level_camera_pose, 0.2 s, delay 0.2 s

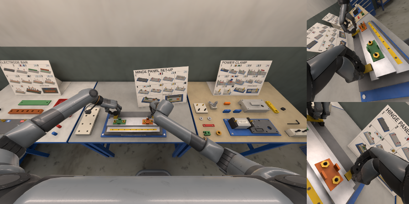R 4 629 393, -1 100 0, -38 0 93, 28, tips 16 23 123, 25 69 124, 6 67 124, -14 43 56. L -276 631 394, 0 100 1, -98 0 -21, 28, tips 16 -23 123, 25 -69 125, 6 -66 124, -14 -43 56. Base. Head 0 52. Camera 715, 0 79 61, 100 0 0
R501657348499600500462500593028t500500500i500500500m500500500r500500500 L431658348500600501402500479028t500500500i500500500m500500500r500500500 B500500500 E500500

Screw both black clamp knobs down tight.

R501658348500600500543500590013t502516496i499490498m500491497r500499500 L432658348501600500419501558013t502482496i499512497m500506498
